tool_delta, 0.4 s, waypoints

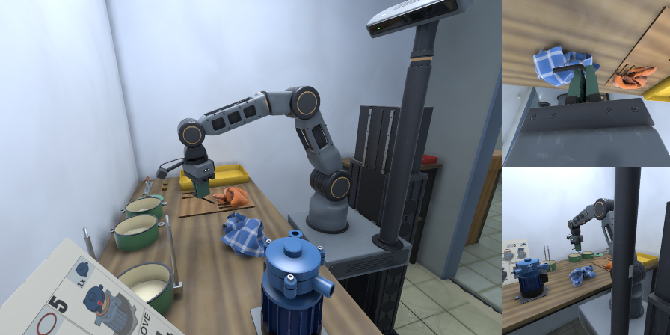R -157 275 638, 6 99 10, -65 -4 75, 5. Base. Camera 445, -1 30 95, 100 2 0

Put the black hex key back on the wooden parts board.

R491593542492474457495 B500500500
